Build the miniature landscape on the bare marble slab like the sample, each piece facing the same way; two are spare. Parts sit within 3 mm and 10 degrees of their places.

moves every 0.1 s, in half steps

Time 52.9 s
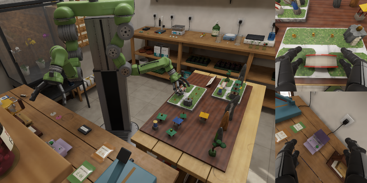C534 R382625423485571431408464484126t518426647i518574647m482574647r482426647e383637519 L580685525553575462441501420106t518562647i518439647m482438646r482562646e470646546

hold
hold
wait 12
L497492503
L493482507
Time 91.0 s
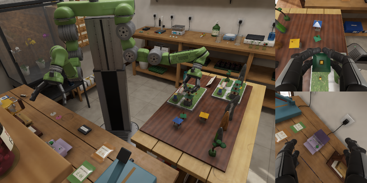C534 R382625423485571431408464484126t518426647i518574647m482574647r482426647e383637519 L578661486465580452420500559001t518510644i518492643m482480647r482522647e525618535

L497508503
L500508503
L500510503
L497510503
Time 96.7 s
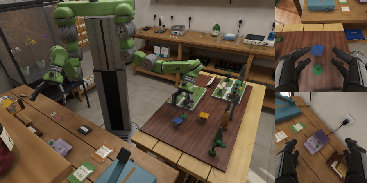C534 R382625423485571431408464484126t518426647i518574647m482574647r482426647e383637519 L556665453459577450423500563060t518538647i518462647m482462647r482537647e515624524

hold
hold
B501501501
L499498501 B506508509
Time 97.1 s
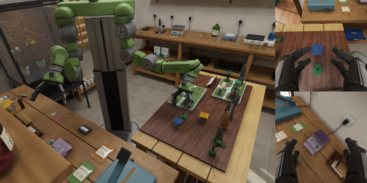C534 R382625423485571431408464484126t518426647i518574647m482574647r482426647e384637519 L556665453460577450422500563060t518538647i518462647m482462647r482537647e515624524

B515520523
B523532537
B527539544
B527538543
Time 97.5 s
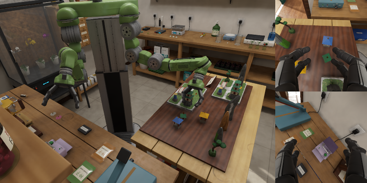C534 R407625411492571430410465475126t518426647i518574647m482574647r482426647e400637506 L577664457465577446417501555060t518538647i518462647m482462647r482537647e531624524

B522531534
B513518520
hold
hold
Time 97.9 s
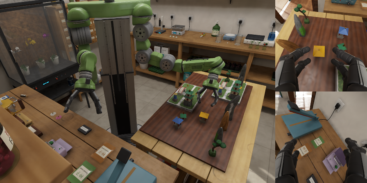C534 R431625402495571430412464469126t518426647i518574647m482574647r482426647e413637498 L597667460468576444413499549060t518538647i518462647m482462647r482537647e542624525

hold
hold
hold
hold
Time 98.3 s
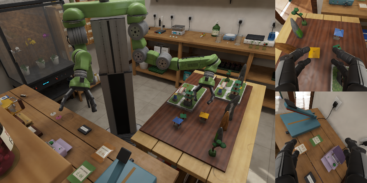C534 R425625404497571429412465469126t518426647i518574647m482574647r482426647e413637498 L592664461469577444413501550060t518538647i518462647m482462647r482537647e542624524

hold
hold
hold
hold
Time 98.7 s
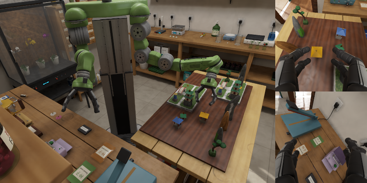C534 R428625403496571430412464469126t518426647i518574647m482574647r482426647e413637498 L594665461468576444413500550060t518538647i518462647m482462647r482537647e542624524

R497500503 L496504487
L502516470
L502532459500502500500
L499544456
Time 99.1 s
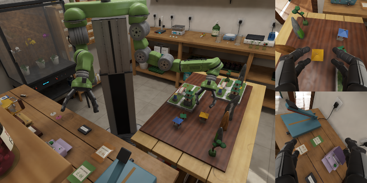C534 R428625403496571430412464469126t518426647i518574647m482574647r482426647e413637498 L594669455468576444414500550060t518538647i518462647m482462647r482537647e544624522

L496562470500502500500
L493570487
L490562496
L492546497500500497500
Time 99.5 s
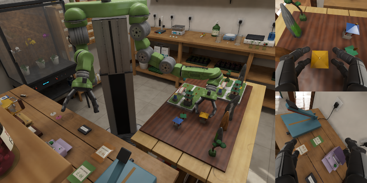C534 R428625403496571430412464469126t518426647i518574647m482574647r482426647e413637498 L593683450466576445414500551060t518538647i518462647m482462647r482537647e545628519

L496530496
L497522497
L496518499
L496512499t500497500i500503500m500503500r500497500
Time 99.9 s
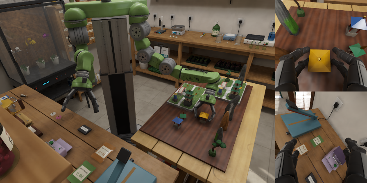C534 R428625403496571430412464469126t518426647i518574647m482574647r482426647e413637498 L593689449467577445414500552060t518538647i518462647m482462647r482537647e545630518

Lt500491500i500508500m500508500r500492500
L496500501t500488500i500512500m500512500r500488500
Lt500487500i500512500m500512500r500488500
Lt500487500i500512500m500512500r500488500
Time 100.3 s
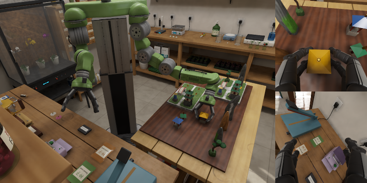C534 R428625403496571430412464469126t518426647i518574647m482574647r482426647e413637498 L592690449467577445414500552041t518528647i518471647m482471647r482529647e545631518

L499498501t500487500i500512500m500499500r500488500
Lt500499499i500503499m500503499r500497499
Lt500496497i500508497m500512496r500492497
Lt500491495i500515493m500523493r500486494
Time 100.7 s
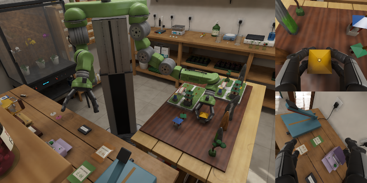C534 R428625403496571430412464469126t518426647i518574647m482574647r482426647e413637498 L592690449467577445414500552026t518520647i518478647m482473647r482522647e545631518

Lt500487495i500517493m500524492r500481492
Lt500489496i500514495r500480492
Lm500522493
Lt500492497m500521493
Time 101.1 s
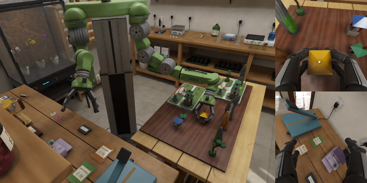C534 R428625403496571430412464469126t518426647i518574647m482574647r482426647e413637498 L592690449467577445414500552018t518516645i518483644m482475646r482521646e545631518

hold
L499492501
L499486501
L497478503
L499466504
